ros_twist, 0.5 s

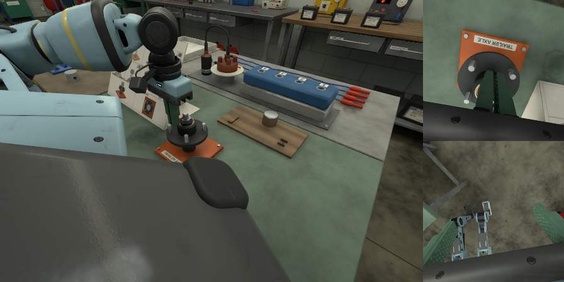R 444 -297 315, 0 0 -100, 0 -100 0, 110. L 233 495 144, 0 0 -100, -43 90 0, 4. Base. Head 67 42. Camera 166 77 437, 29 69 -67, 92 -39 0

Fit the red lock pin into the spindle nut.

right_twist: {linear: {x: 0.000, y: 0.000, z: 0.000}, angular: {x: 0.00, y: 0.00, z: 0.00}}
right_gripper: {position: 0.110}
left_twist: {linear: {x: 0.034, y: 0.016, z: 0.000}, angular: {x: 0.00, y: 0.00, z: 0.00}}
left_gripper: {position: 0.000}
cmd_vel: {linear: {x: 0.000, y: 0.000}, angular: {z: 0.000}}
head: {pan: 0.00, tilt: 0.00}
